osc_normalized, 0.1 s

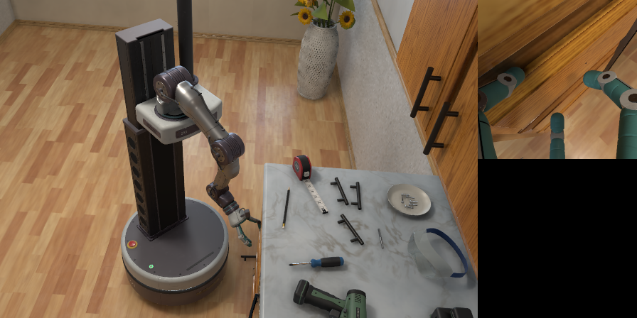R 474 32 100, 83 6 -55, -24 -85 -46, 60, tips 0 -41 124, 30 17 123, -30 17 123. Camera 1175 -745 1461, -53 51 -68, 66 75 5

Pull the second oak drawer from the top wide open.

[0.000, -0.004, 0.004, 0.000, 0.000, 0.000, 0.23, 0.000, 0.012, -0.004, 0.000, 0.000, 0.000, 0.000, 0.000, 0.000]
